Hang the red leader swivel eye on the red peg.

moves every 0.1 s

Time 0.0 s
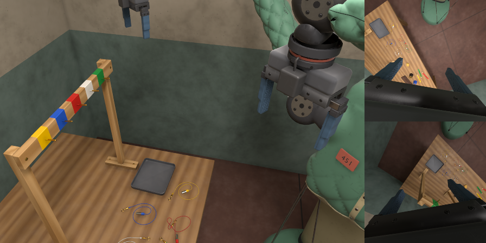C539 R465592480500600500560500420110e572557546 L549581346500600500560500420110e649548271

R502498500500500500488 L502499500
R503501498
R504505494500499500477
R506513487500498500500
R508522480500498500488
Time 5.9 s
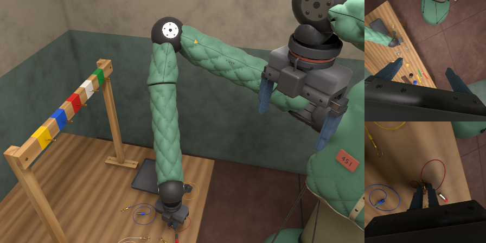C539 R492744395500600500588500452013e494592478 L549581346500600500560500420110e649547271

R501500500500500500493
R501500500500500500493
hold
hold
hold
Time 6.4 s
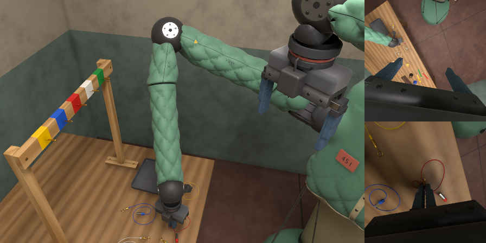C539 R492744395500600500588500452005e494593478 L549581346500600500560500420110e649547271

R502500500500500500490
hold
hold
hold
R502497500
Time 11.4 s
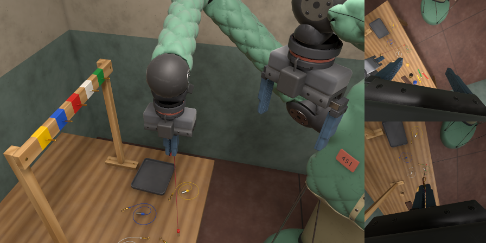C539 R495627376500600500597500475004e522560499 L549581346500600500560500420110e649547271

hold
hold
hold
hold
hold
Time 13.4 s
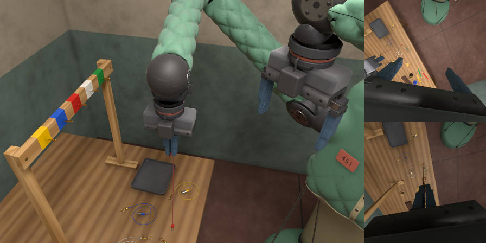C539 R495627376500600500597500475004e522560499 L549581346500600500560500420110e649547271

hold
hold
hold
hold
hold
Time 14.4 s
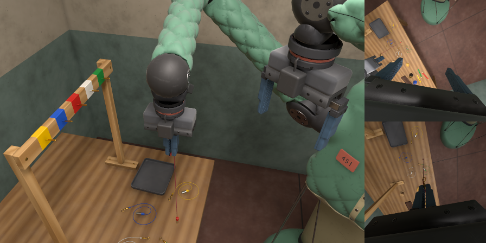C539 R495627376500600500597500475004e522560499 L549581346500600500560500420110e649547271

hold
hold
hold
hold
hold
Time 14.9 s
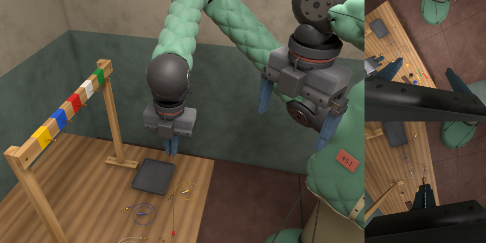C539 R495627376500600500597500475004e522560499 L549581346500600500560500420110e649547271

hold
hold
hold
hold
hold
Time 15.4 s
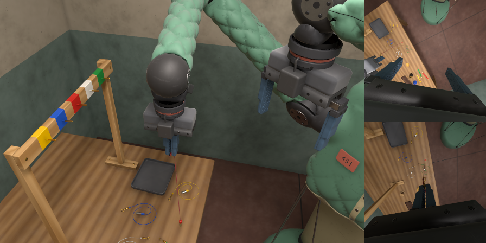C539 R495627376500600500597500475004e522560499 L549581346500600500560500420110e649547271

hold
hold
hold
hold
hold
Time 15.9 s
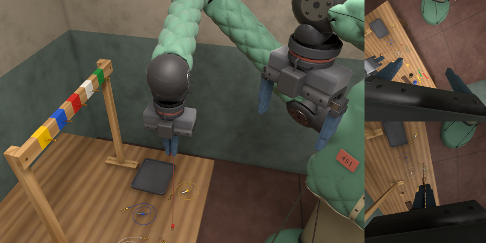C539 R495627376500600500597500475004e522560499 L549581346500600500560500420110e649547271

hold
hold
hold
hold
hold
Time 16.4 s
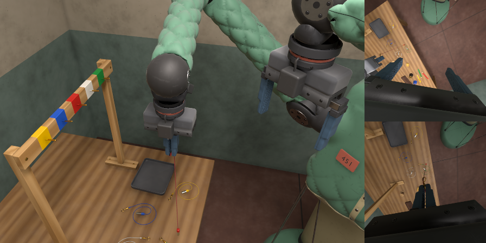C539 R495627376500600500597500475004e522560499 L549581346500600500560500420110e649547271

hold
hold
hold
hold
hold
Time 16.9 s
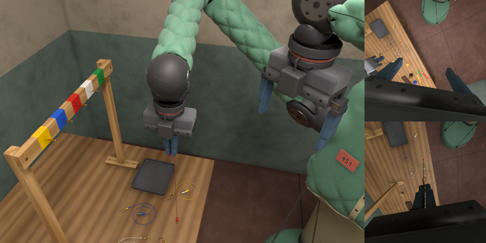C539 R495627376500600500597500475004e522560499 L549581346500600500560500420110e649547271

hold
hold
hold
hold
hold
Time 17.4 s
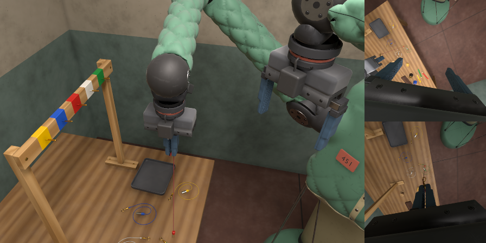C539 R495627376500600500597500475004e522560499 L549581346500600500560500420110e649547271

hold
hold
hold
hold
hold
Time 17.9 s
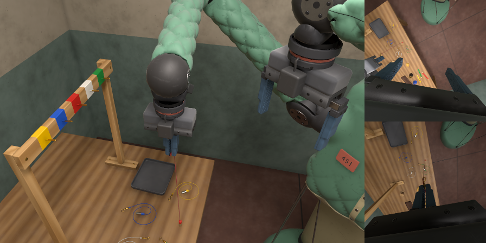C539 R495627376500600500597500475004e522560499 L549581346500600500560500420110e649547271

hold
hold
hold
hold
hold
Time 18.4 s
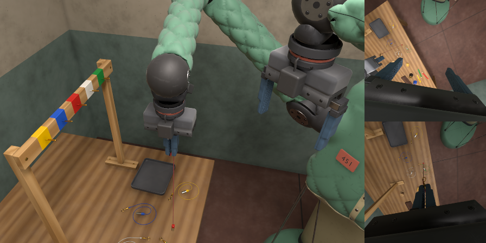C539 R495627376500600500597500475004e522560499 L549581346500600500560500420110e649547271

hold
R501498500500497500500
R501498501500494500500
R499498502501490500500
R498497503501487500500
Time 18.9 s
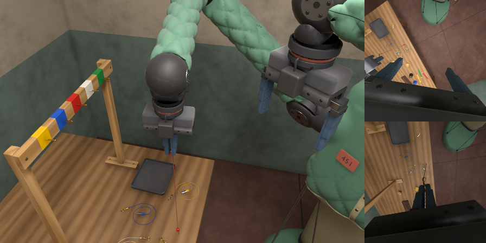C539 R495627376500600500599500484004e521561500 L549581346500600500560500420110e649547271

R497497504503483500500
R495497506505480500500
R493497507508479501500
R491498509511478502500
R488497511515478503500
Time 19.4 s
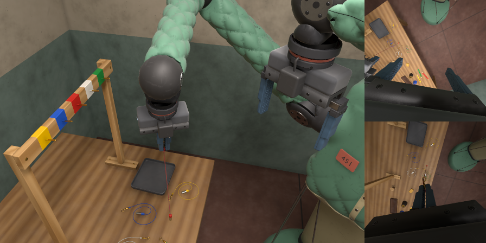C539 R490627380497599514597500524004e518562497 L549581346500600500560500420110e649547271

R486497513517478505500
R484497515518478507500
R481497517518478509500
R479496518518478511500
R478496519517478513500e500498494
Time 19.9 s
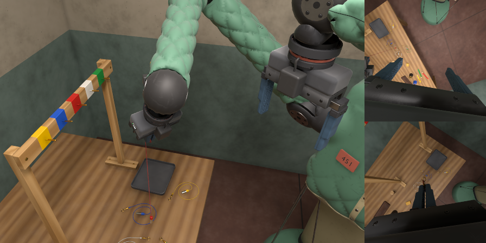C539 R479626389472588538580500560004e520558491 L549581346500600500560500420110e649547271

R476496520516478514500
R475496521515478515500
R475495521513478516500
R475495520512478517500
R475495519511478518500
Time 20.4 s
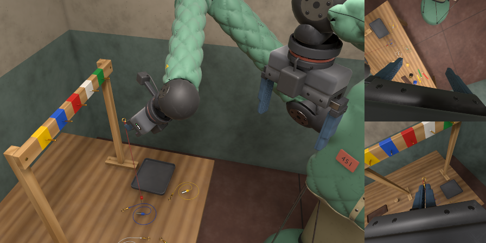C539 R464624399434564538549499587004e523558498 L549581346500600500560500420110e649548272

R475495518509478519500
R477496517507478520500e501521535
R478496516506477520500e500528540
R480496514505478521500e500533543
R483496512503479520500
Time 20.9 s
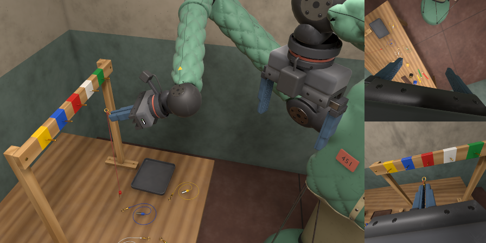C539 R451623408406532511512500599004e525570519 L549581346500600500560500420110e648548271

R486497509501482518500
R488497507500485516500 L502498499
R491497505500489514500
R493497504500492511500
R496497502499496507500
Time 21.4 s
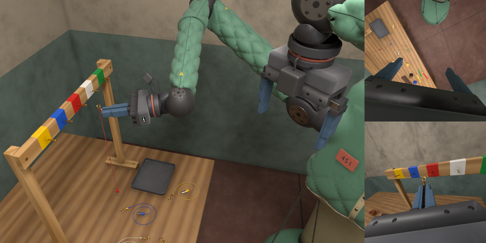C539 R445622411401508490490499599004e526587536 L549581346500600500560500420110e649548271

R498498502499499504500
hold
hold
hold
hold
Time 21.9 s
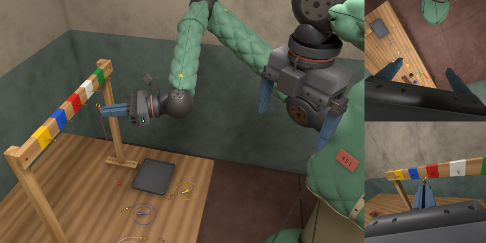C539 R444622411401506490490500599004e526589537 L549581346500600500560500420110e649548271

hold
hold
hold
hold
hold
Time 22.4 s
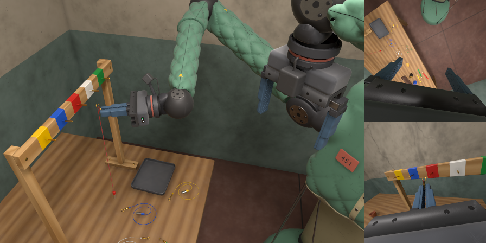C539 R444622411401506490490500599004e526589537 L549581346500600500560500420110e649548271

hold
hold
hold
hold
hold
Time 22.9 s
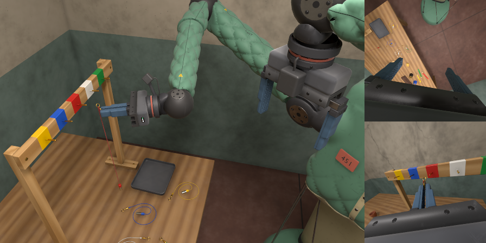C539 R444622411401506490490500599004e526589537 L549581346500600500560500420110e649548271

hold
hold
hold
hold
hold
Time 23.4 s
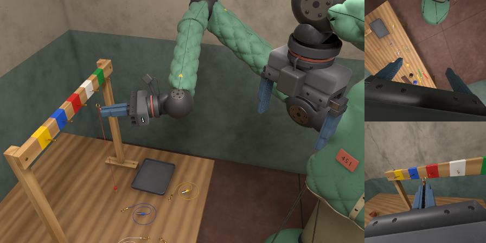C539 R444622411401506490490500599004e526589537 L549581346500600500560500420110e649548271

hold
hold
hold
hold
hold
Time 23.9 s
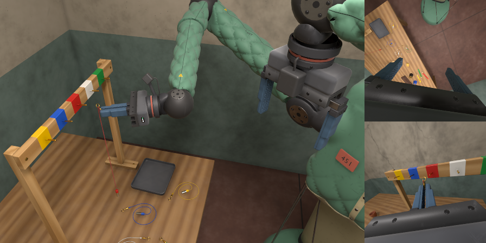C539 R444622411401506490490500599004e526589537 L549581346500600500560500420110e649548271

hold
hold
hold
hold
hold
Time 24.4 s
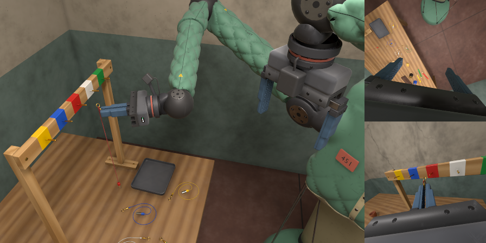C539 R444622411401506490490500599004e526589537 L549581346500600500560500420110e649548271

hold
hold
hold
hold
hold
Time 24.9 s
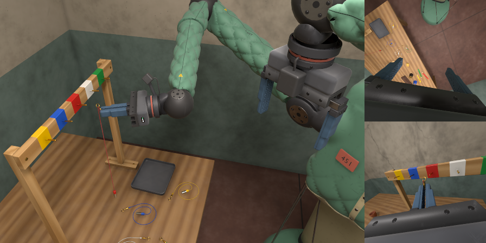C539 R444622411401506490490500599004e526589537 L549581346500600500560500420110e649548271

hold
hold
hold
hold
hold
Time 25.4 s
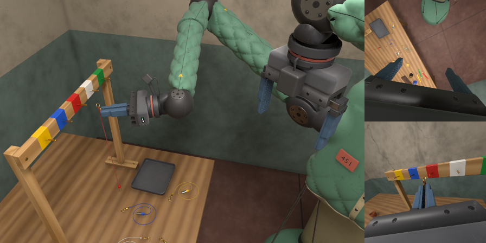C539 R444622411401506490490500599004e526589537 L549581346500600500560500420110e649548271

hold
hold
hold
hold
hold
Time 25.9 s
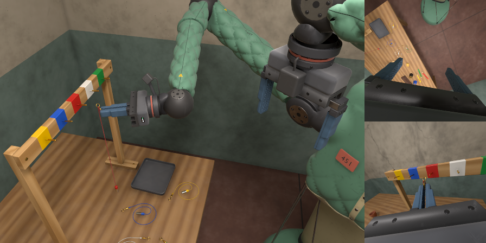C539 R444622411401506490490500599004e526589537 L549581346500600500560500420110e649548271

hold
hold
hold
hold
hold
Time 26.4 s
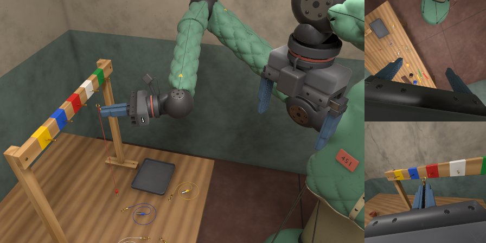C539 R444622411401506490490500599004e526589537 L549581346500600500560500420110e649548271

hold
hold
hold
hold
hold
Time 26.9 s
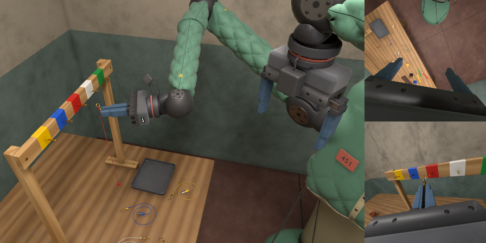C539 R444622411401506490490500599004e526589537 L549581346500600500560500420110e649548271

hold
hold
hold
hold
hold
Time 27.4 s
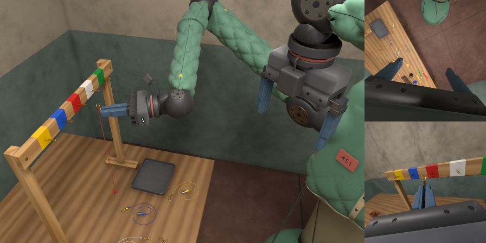C539 R444622411401506490490500599004e526589537 L549581346500600500560500420110e649548271

hold
hold
hold
hold
hold
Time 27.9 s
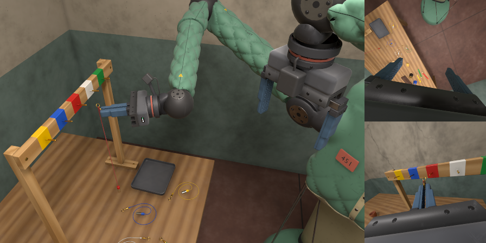C539 R444622411401506490490500599004e526589537 L549581346500600500560500420110e649548271

hold
hold
hold
hold
hold
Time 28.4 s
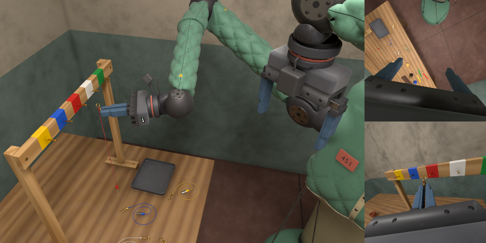C539 R444622411401506490490500599004e526589537 L549581346500600500560500420110e649548271

hold
hold
hold
hold
hold
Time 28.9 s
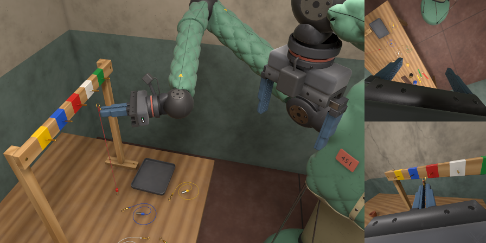C539 R444622411401506490490500599004e526589537 L549581346500600500560500420110e649548271

hold
hold
hold
hold
hold
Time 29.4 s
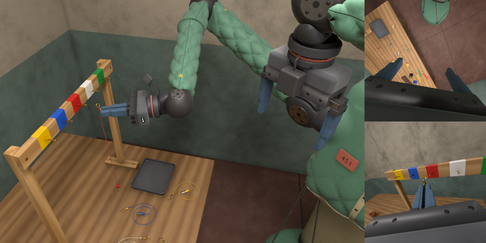C539 R444622411401506490490500599004e526589537 L549581346500600500560500420110e649548271

hold
hold
hold
hold
hold
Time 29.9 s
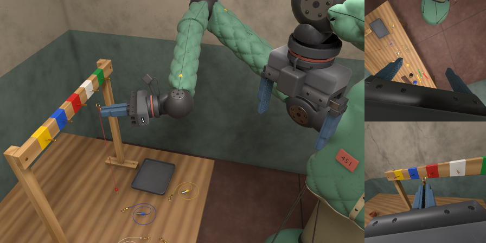C539 R444622411401506490490500599004e526589537 L549581346500600500560500420110e649548271

hold
hold
hold
hold
hold
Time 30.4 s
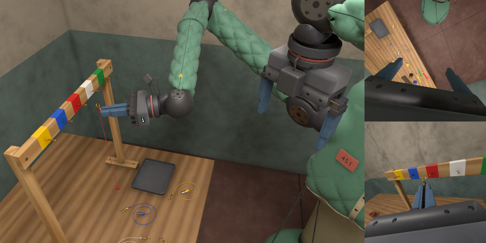C539 R444622411401506490490500599004e526589537 L549581346500600500560500420110e649548271

hold
hold
hold
hold
hold
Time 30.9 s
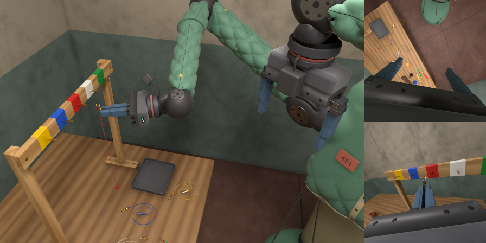C539 R444622411401506490490500599004e526589537 L549581346500600500560500420110e649548271

hold
hold
hold
hold
hold
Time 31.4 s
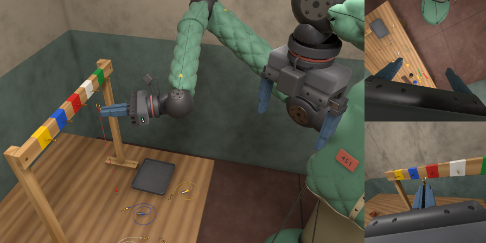C539 R444622411401506490490500599004e526589537 L549581346500600500560500420110e649548271

hold
hold
hold
hold
hold
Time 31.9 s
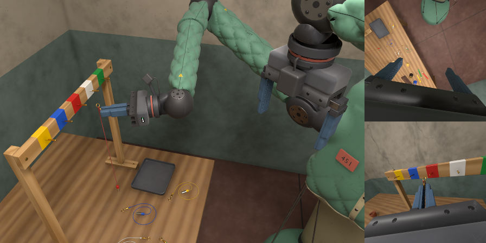C539 R444622411401506490490500599004e526589537 L549581346500600500560500420110e649548271

hold
R500498500500499501500
R498498501500498502500
R496499502500496502500
R495500502500496502500
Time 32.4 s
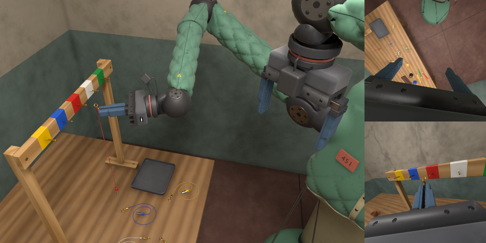C539 R443623412401504486486500599004e526592539 L549581346500600500560500420110e649548271

R495500503499496503500
R495500503499495503500
R494500502500495503500
R494499502500495503500
R495499502500496503500
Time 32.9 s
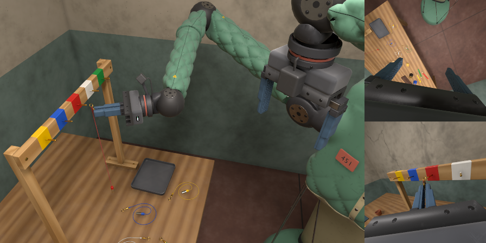C539 R439623413402499478478500598004e526601544 L549581346500600500560500420110e649548271

R495500503499496502500
R496499502499496502500
R498498502
R500498501500499501500
hold
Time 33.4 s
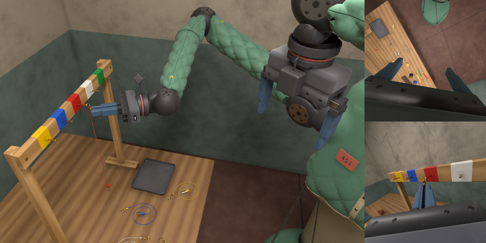C539 R436624414404496473473500596004e527608548 L549581346500600500560500420110e649548271

hold
hold
hold
hold
hold
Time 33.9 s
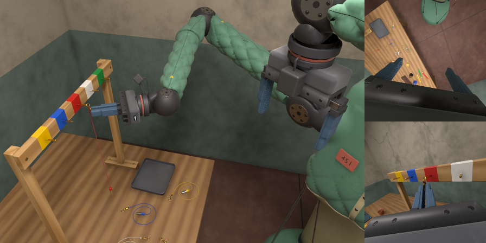C539 R436624414404496473473500596004e527608548 L549581346500600500560500420110e649548271

hold
hold
hold
hold
hold
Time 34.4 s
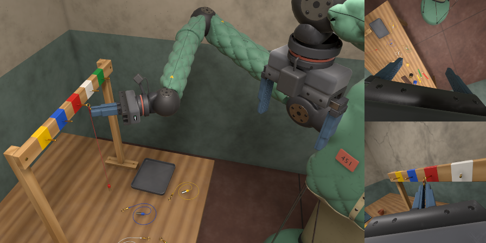C539 R436624414404496473473500596004e527608548 L549581346500600500560500420110e649548271

hold
hold
hold
hold
hold
